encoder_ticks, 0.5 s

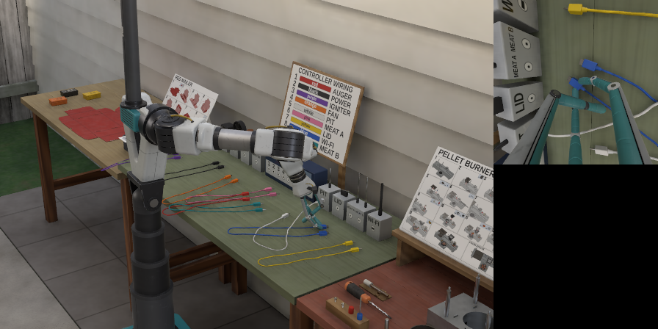R joints 98 53 -120 105 -120 64 92, 561 -302 18, 37 -21 -91, -79 44 -42, 41, tips 0 54 154, 12 6 202, -12 6 202. Torso joints 417. Base. Camera -908 -2318 1330, 46 80 -40, 87 -50 0
3159,2656,684,3240,680,2773,3095,41,0,54,154,12,6,202,-12,6,202,417,0,0,2048

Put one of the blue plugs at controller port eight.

3205,2677,690,3284,711,2798,3055,27,0,53,155,-7,6,196,7,6,196,418,0,0,2048
